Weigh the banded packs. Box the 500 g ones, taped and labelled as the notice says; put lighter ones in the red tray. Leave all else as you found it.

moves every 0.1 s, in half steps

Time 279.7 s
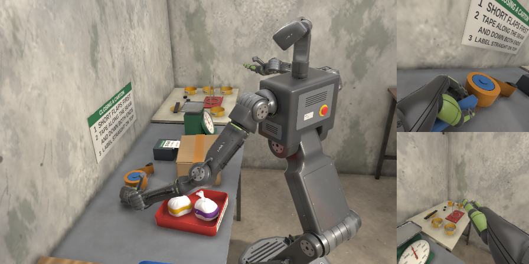C528 R558657704442578525502471596029t555604574i526643597m504654602r482645597l460623585e660650669 L413744564520561576595508469018t522481625i525447625m505451621r489459607l477473593e493686510

Lt499503500i501497500m500497500r499497501l499498501
Lt499504499i501495499m500494500r499496501
Lt495511499i500477500m500483503r496476509l500469515
Lt493515499i499472500m500478504r496463513l498442516
Lt492513499i499478501m499476504r498457512l493441510
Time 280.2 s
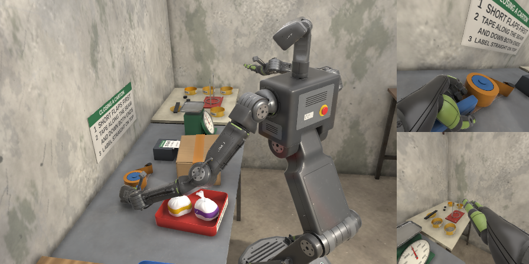C528 R558657704442578525502470596029t555604574i526643597m504654602r482645597l460623585e660650669 L413742564520561577595509469053t517495624i525422625m505431624r486433617l479437609e493686510

Lt495506500i496491501m499484502r502463506l491459500
Lt500497501m499491501r503475500l495486499
Lt501493501r502482499l495494499
Lt502493500r500499501l493496500
L506506500t500494500m500499500r498512502l493498500
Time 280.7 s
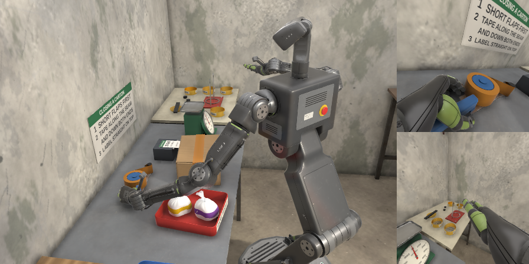C528 R558657704442578525502471596029t555604574i526643597m504654602r482645597l460623585e660650669 L413743564519561577595509469059t516492624i521418626m504418626r489402621l476407607e493687510

Lr498515501l492500501
Lt500499500r499510500l492502501
L506506498t500501500r499509500l492503501
Lr499507500l492504501
L506508498t499500500l493506502
